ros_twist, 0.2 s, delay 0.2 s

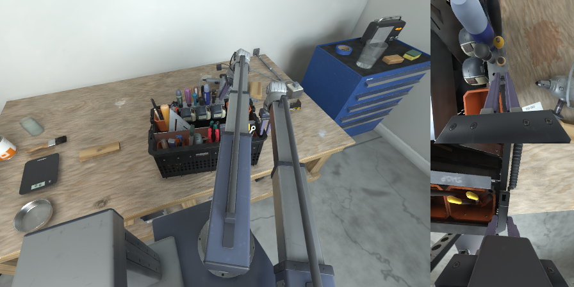R 415 588 239, 0 0 -100, 99 -17 0, 21. L 302 883 259, -40 8 -91, 21 98 0, 9. Camera -14 75 934, 21 59 -78, 94 -33 0

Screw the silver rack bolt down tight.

right_twist: {linear: {x: 0.000, y: 0.000, z: 0.000}, angular: {x: 0.00, y: 0.00, z: 0.00}}
right_gripper: {position: 0.018}
left_twist: {linear: {x: -0.003, y: -0.002, z: 0.000}, angular: {x: 0.00, y: -0.01, z: -1.07}}
left_gripper: {position: 0.007}
